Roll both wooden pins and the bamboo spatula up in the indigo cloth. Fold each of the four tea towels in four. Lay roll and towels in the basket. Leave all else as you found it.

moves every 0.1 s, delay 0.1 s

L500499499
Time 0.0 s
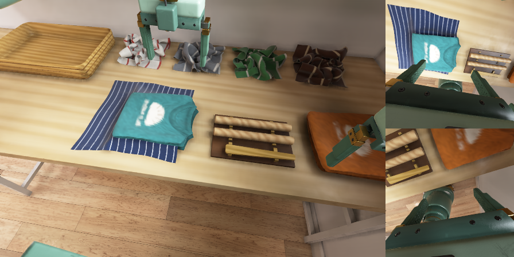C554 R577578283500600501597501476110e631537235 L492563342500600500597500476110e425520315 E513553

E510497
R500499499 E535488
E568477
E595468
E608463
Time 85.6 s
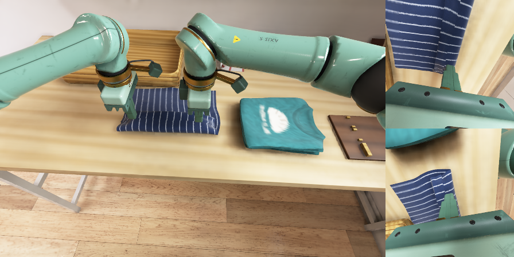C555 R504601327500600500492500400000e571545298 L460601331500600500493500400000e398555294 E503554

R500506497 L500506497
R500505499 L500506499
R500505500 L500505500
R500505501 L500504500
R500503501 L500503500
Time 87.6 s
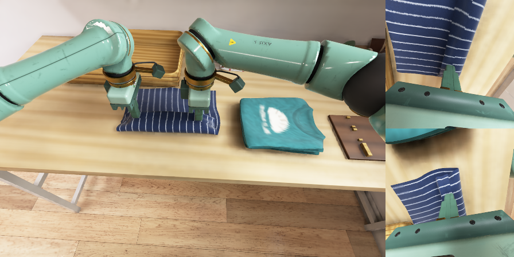C555 R504605332500600500492499400000e568546298 L461605336500600500493500400000e401559294 E503554

R501500505 L500499504
R501499504 L500500504
R500499504 L500500505
R500499504 L501499504
hold
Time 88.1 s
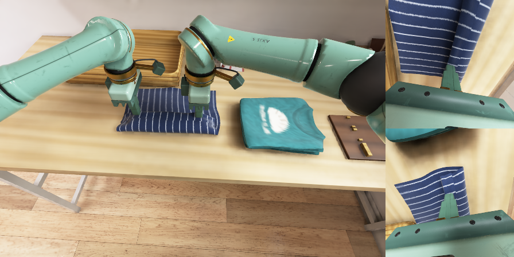C555 R504605335500600500492500400000e567546298 L461605339500600500493500400000e402559295 E503554

L500499500
R500500500
hold
hold
R500499499
hold
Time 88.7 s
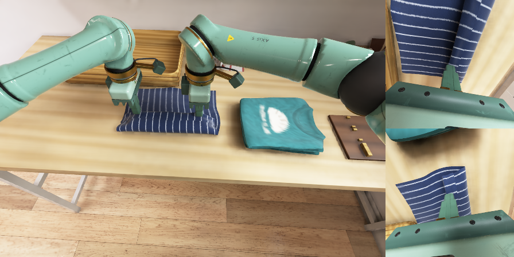C555 R505605336500600500492500400000e567546298 L461605339500600500493500400000e403559295 E503554

hold
hold
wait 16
R500500499
R500501499
hold
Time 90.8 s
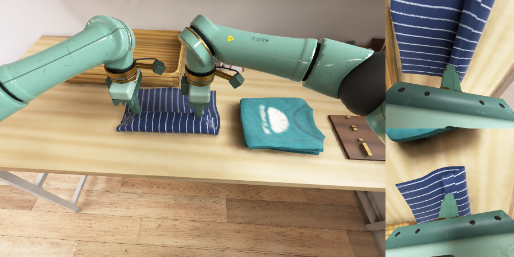C555 R504606336500600500492500400000e567546298 L461605339500600500493500400000e403559295 E503554

R500501499
hold
hold
R500500499
R500501499
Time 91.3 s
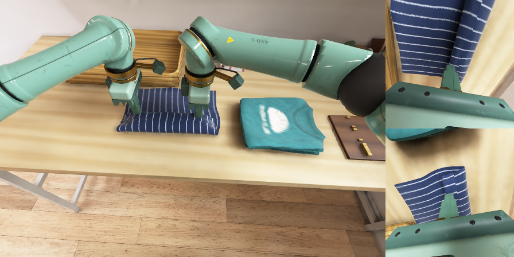C555 R504606335500600500492500400000e567546298 L461605339500600500493500400000e403559295 E503554

hold
R500501499
R500501499
R500499499
R500499500
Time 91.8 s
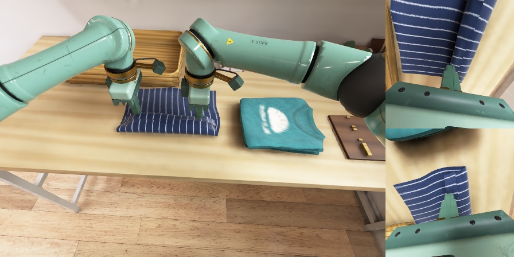C555 R504607335500600500492500400000e567547298 L461605339500600500493500400000e403559295 E503554

hold
hold
hold
hold
hold
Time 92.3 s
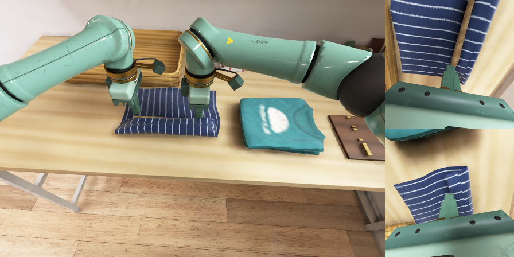C555 R504607335500600500492500400000e567547298 L461605339500600500493500400000e403559295 E503554

hold
hold
L500500499
L500501499
L500501499
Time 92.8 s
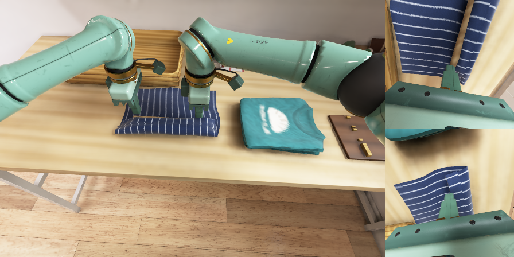C555 R504607335500600500492500400000e567547298 L461605339500600500493500400000e403559295 E503554

hold
L500501499
hold
L500501499
hold
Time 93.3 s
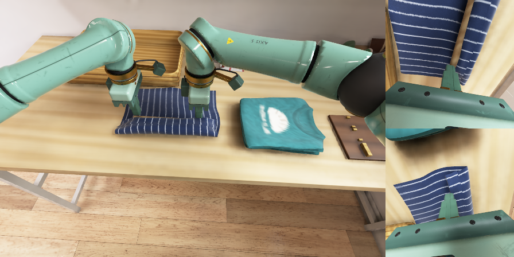C555 R504607335500600500492500400000e567547298 L461606339500600500493500400000e403560295 E503554

L500500499
L500500499
L500501499
L500501499
hold
L500500499
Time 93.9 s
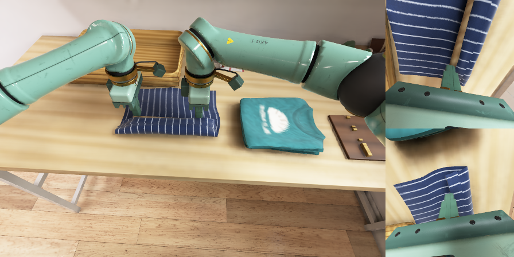C555 R504607335500600500492500400000e567547298 L461607338500600500493500400000e403560295 E503554

hold
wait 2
R502498502 L499498502
R503497504 L498496504
R503497504 L497496505
R503498504501499499500 L497497504
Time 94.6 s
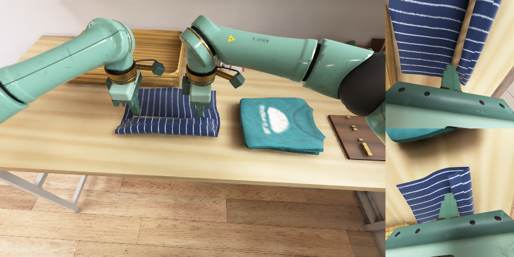C555 R505606336500600500492500400000e567546298 L460606340500600500493500400000e403560295 E503554

R506499504 L495499503
R508500504500500500500 L493500503
R510501504 L492501503
R512502504 L491501503
R512502504 L490502503
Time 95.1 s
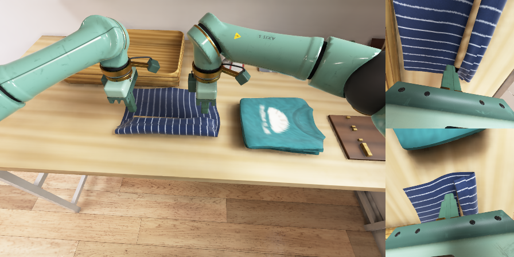C555 R510606339500600500493500400000e569546298 L457606342500600500493500400000e402560295 E503554

R511503503 L490503503
R509503502 L493503502
R507503501 L495503500
R505505500 L497504499
R503507499 L499506498
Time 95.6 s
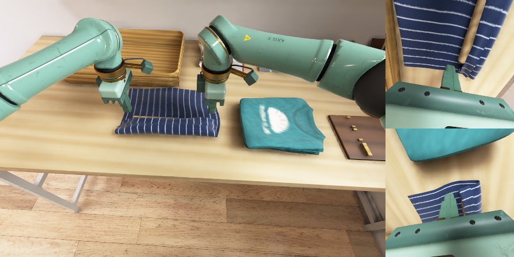C555 R515608340500600500493500400000e573546298 L453608343500600500493500400000e400560293 E503554

R502508497 L500508497
R501509496 L500508496
R500507495 L499506495
R500505494 L499504495
R500502494 L500502494
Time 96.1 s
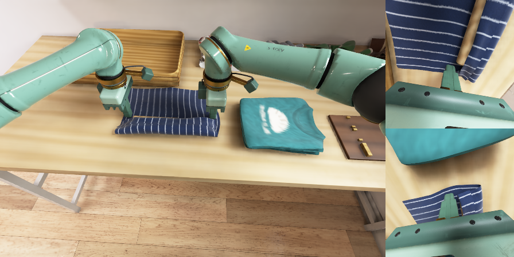C555 R515613339500600500493500400000e574549297 L452612341500600500493500400000e399563292 E503554

R500500495 L500500494
R500500494 L500500494
R500500493 L500500494
R500500493 L500499493
R500499492 L500499492
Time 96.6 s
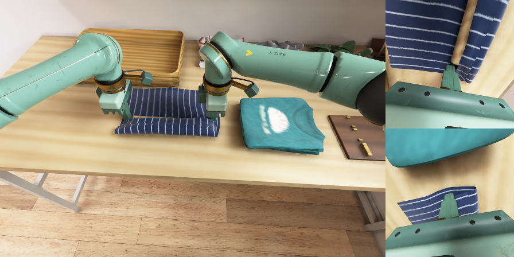C555 R515613336500600500493500400000e575550296 L452613338500600500493500400000e397563290 E503554

R500499491 L499499491
R499500491 L499499491
R499500491 L500500491
R500499490 L500500491
R500499489 L499499490
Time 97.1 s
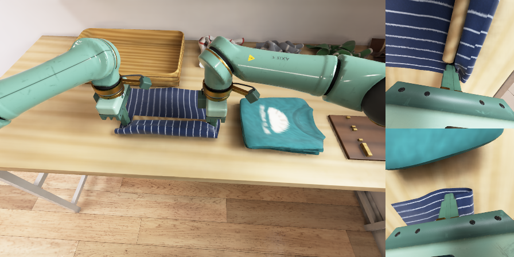C555 R515613331500600500493500400000e577550296 L452613334500600500493500400000e395563289 E503554

R500500489 L499499489
R499500489 L500500488
R499499488 L500500488
R500499488 L499499488
R500500489 L499499489
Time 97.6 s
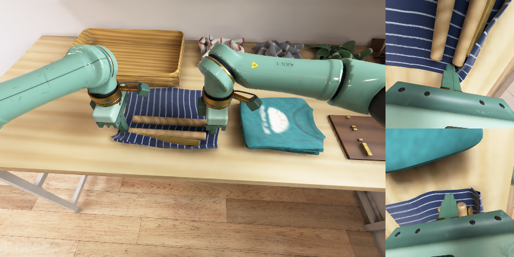C555 R514613325500600500493500400000e580550295 L451613328500600500493500400000e392563286 E503554

R500500492 L500499493
L500499497
hold
hold
R499499500
R499499499 L500499499
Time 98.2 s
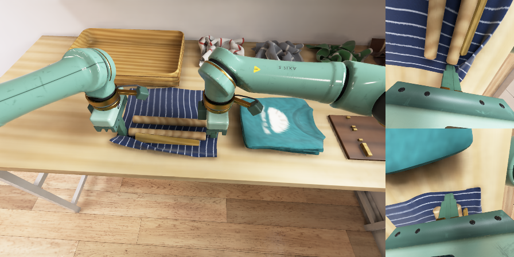C555 R514613323500600500493500400000e581551295 L451613325500600500493500400000e390562285 E503554

R500499497 L500499495
R500499495 L499499492
R499499495 L499499491
R499499495 L500500492
R500499495 L500500492
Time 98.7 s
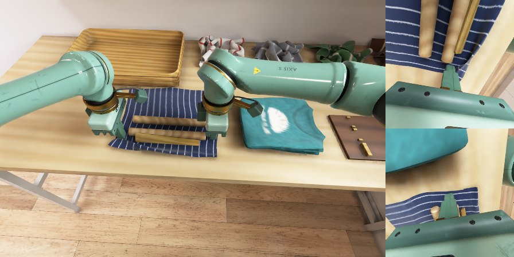C555 R514613321500600500493500400000e581551295 L451612322500600500493500400000e389562284 E503554

R500499495 L499499491
R500499495 L499499491
R500499495 L500499491500501500500
R500499495e503505498 L500499492
R499499495e501505499 L499499492
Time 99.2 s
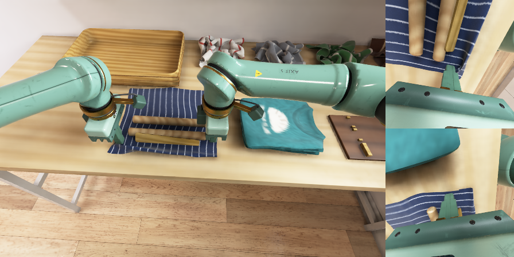C555 R514613318500600500493500400000e582551295 L451612318500600500492500400000e387562283 E503554

R499499495e501501499 L499499491
R499499495 L499499491
R500500494 L499499492
R500500495 L500500493
L500500496
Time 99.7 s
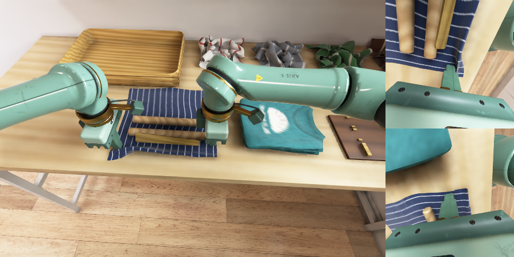C555 R513613316500600500493500400000e582552294 L450612313500600500492500400000e385561281 E503554

hold
hold
R500501500499500501500 L500500500501500500500
R500502500 L501501500
R500502499500501500500 L501501499
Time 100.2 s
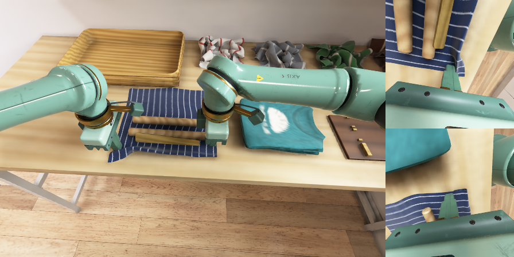C555 R513613316500600499493499400000e583553294 L450613313500600501492501400000e384561280 E503554

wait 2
R500499500
L500500500
R500500500 L500501500
R500501499 L500501499
R500502499 L500502499
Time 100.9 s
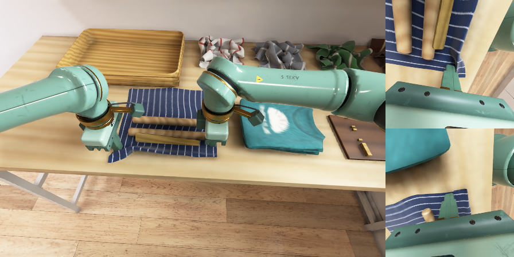C555 R513614316500600499492499400000e582553294 L450613313500600501492501400000e384562280 E503554

R500502500
R500503500 L500502500
R500503499
R500502498 L500502498
R500502497 L500502496
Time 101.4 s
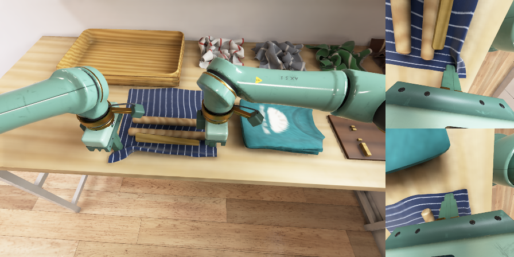C555 R513614316500600500492500400000e582553294 L450614313500600501492501400000e384562281 E503554

R500502495 L499502495
R500502495 L499502494
R500502495 L500502494
R500502495 L500502495
R500502495 L500502495
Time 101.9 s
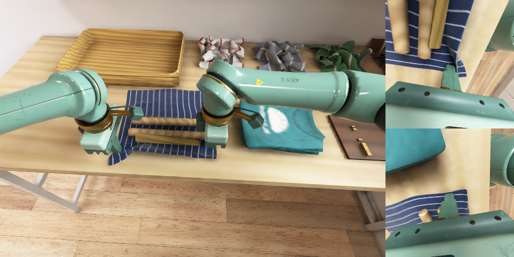C555 R513614314500600500492500400000e583553294 L450614311500600501492501400000e384562279 E503554

R500502495 L500502494
R500502495 L500502494
R500502495 L499502494
R500502495 L499502494
R500502495 L500502495
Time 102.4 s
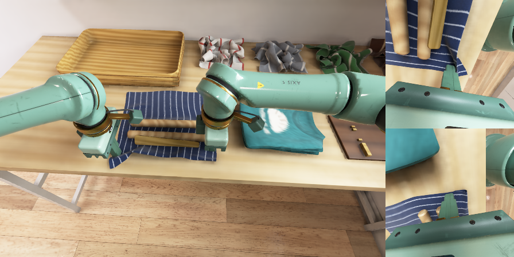C555 R513614312500600500492500400000e583554294 L450614309500600501492501400000e383562279 E503554

L500502496
hold
R501502498
L500502499
hold
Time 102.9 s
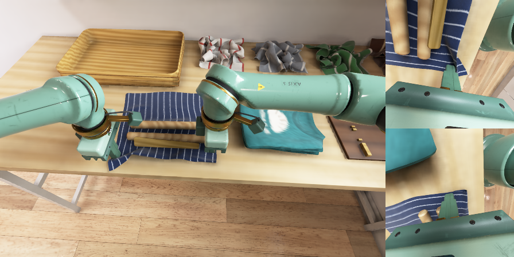C555 R513614311500600500492500400000e583554294 L450614308500600501492501400000e382562278 E503554

R500501498 L500500499
R500498497 L500496500499499500500
R501495497 L501493500
R501493497500499500500 L501492501
R500494497 L501493502
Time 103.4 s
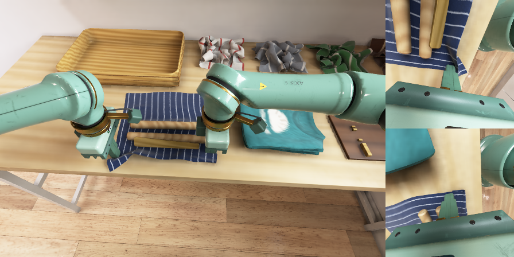C555 R513613310500600500492500400000e584553293 L450612308500600500493500400000e383561279 E503554

R500495498 L501495503
R499497498 L502497503499500500500
R498499497 L504499503
R496499497 L505500504
R494499497 L507500505
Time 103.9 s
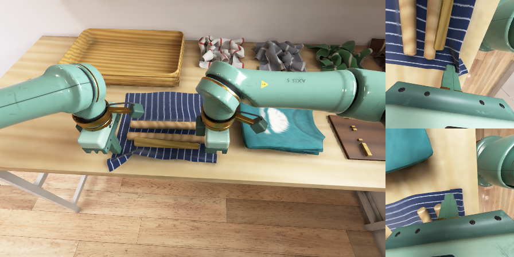C555 R512611309500600500493500400000e584552294 L451610309500600499493499400000e384560281 E503554

R493499498 L507499506
R494500498 L507499505
R496501499 L506501504
R497504499 L504505503
R498505499 L502506501
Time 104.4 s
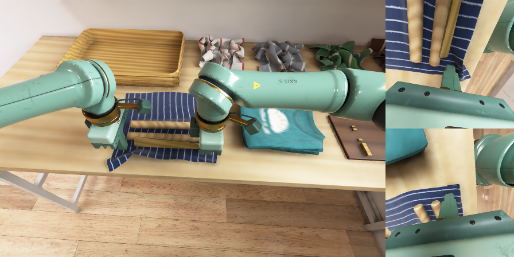C555 R509611308500600500493500400000e581552295 L455611312500600499493499400000e387560284 E503554

hold
hold
hold
R500500503 L500499503
R500499507 L501499506
R500499508 L501499507
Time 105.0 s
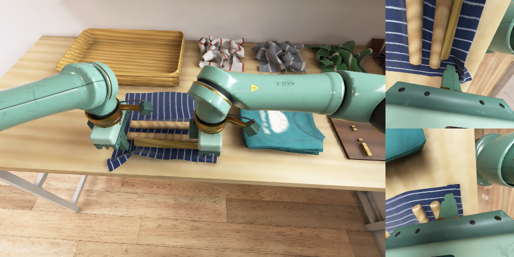C555 R509613309500600500493500400000e580553295 L455612313500600499493499400000e388561284 E503554

R500499508 L500499506
R500499507 L500499506
R500499507 L501500506
R500499507 L501500506
R500499507 L500499506
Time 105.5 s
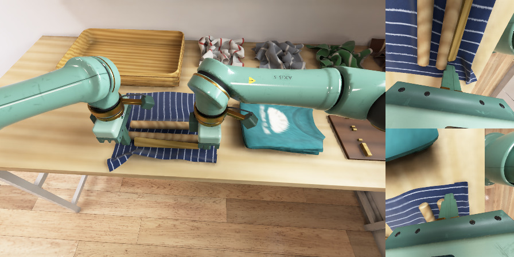C555 R509612313500600499493499400000e579552295 L455612317500600499493499400000e390561286 E503554

R500499506 L500499505
R500499506 L500499505
R500499506 L501499506
R500499506 L501499505
R500500506501500500500 L500500505
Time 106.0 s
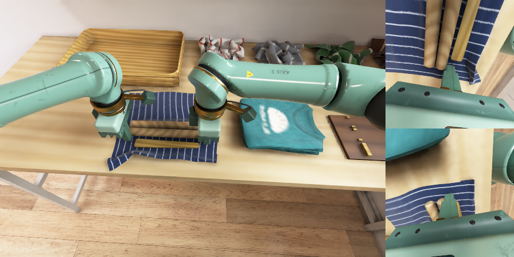C555 R509612317500600499493499400000e578551295 L456611320500600499493499400000e391561287 E503554

R500500506 L500500505501500500500
R500499506 L501499504
R501499505 L501499504
R501499505 L500499504
R500499505 L500499504
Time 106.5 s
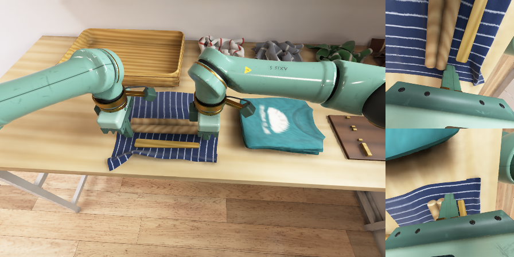C555 R509612320500600500493500400000e577551296 L456611323500600500493500400000e392561288 E503554

R500500504 L500499504
R500500504 L500500504
R500499504 L500500504
R500499504 L501500503
R500500503 L501499503
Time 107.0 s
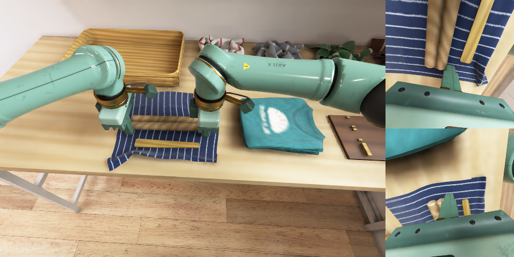C555 R509612323500600500493500400000e577550296 L456611326500600500493500400000e393561288 E503554

R501500503 L500499503
R501499503 L500499503
R500499503 L500500503
R500500503 L500500503
R500500503 L500500502
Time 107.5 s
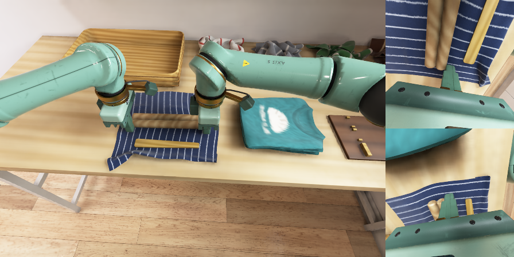C555 R510612325500600500493500400000e576550296 L456611328500600500493500400000e394561289 E503554

R500499503 L500499502
R500499502 L500499502
R500500502 L500499502
R500500502 L500500502
hold
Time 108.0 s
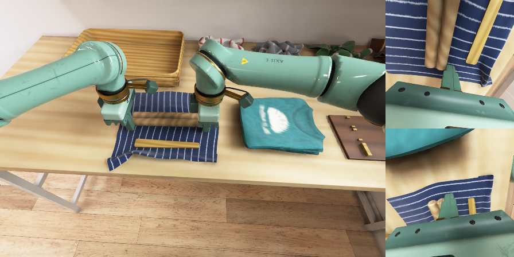C555 R510612327500600500493500400000e575550296 L456611329500600500493500400000e395561290 E503554

hold
hold
R500493499500501500514 L500494497
R500488498500501500508 L499488496
R500487497 L499487497
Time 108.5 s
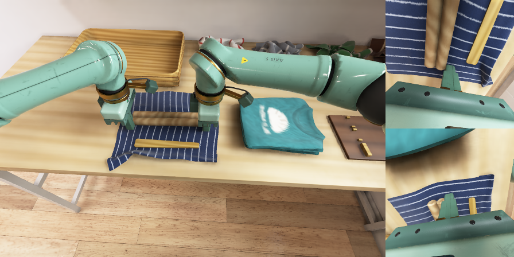C555 R510611327500600500492500400002e575549296 L456610329500600500493500400000e395561290 E503554

R499488497500500500504 L498488498
R499490497 L498490498
R498492496500500500505 L497491499500501500514
R496493495e498500501 L493493501500501500506
R494494494500500500505e496501501 L489494504500500500493
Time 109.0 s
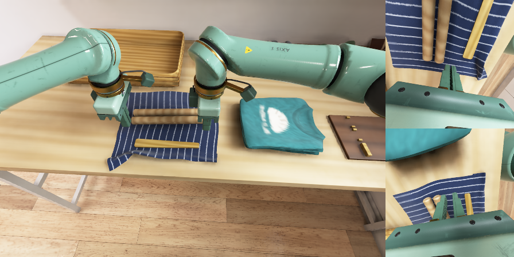C555 R509605326500600500492500400015e576546297 L455605328500600500492500400014e393557290 E503554

R491496493 L485494507
R488496492500500500505 L481494510500500500504
R486497491 L478496512
R484497492500500500505 L476496514e494501495
R483498493 L477496514
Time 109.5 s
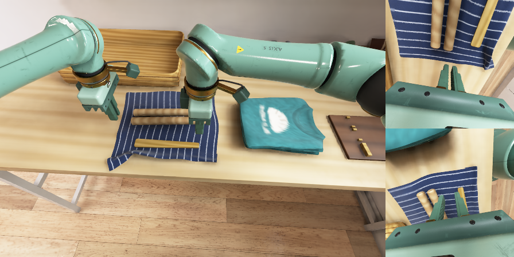C555 R503603322500600500492500400025e572546298 L446602333500600500492500400007e389555287 E503554

R482498493500500500504 L479496514500500501506
R481499493 L482496515
R480500494500500500503 L484496516500500500503
R478501495 L485496517
R475502496501500500503 L486495519501500500503
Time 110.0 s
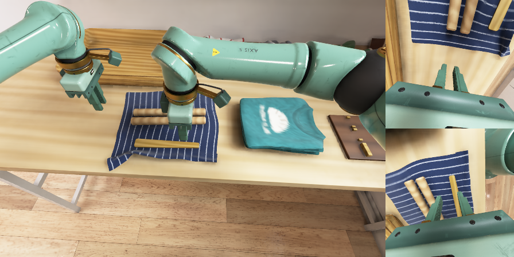C555 R493602318500600500492500400037e563546299 L435600342500600499492499400016e388555287 E503554

R473503497 L487495520
R474503497 L488496519
R484501498 L493498512
R495500499
hold
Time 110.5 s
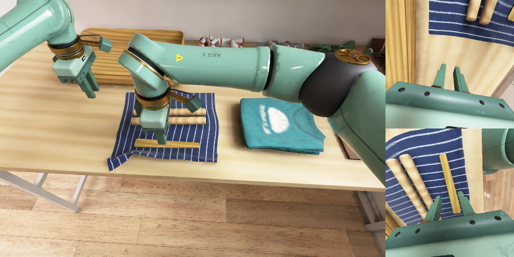C555 R480604317501600500492500400040e551546298 L429598351500600500492500400019e392554289 E503554

hold
R500499500
hold
R501499506500499500509
R502500518500498500500
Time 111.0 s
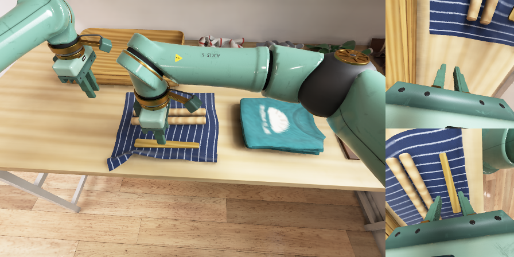C555 R480604317500600501492501400040e550546298 L429598352500600500492500400019e391554290 E503554

R503500525499498500516
R503500525499498500500
R503500522500497500509
R503500519501497501500
R502500518
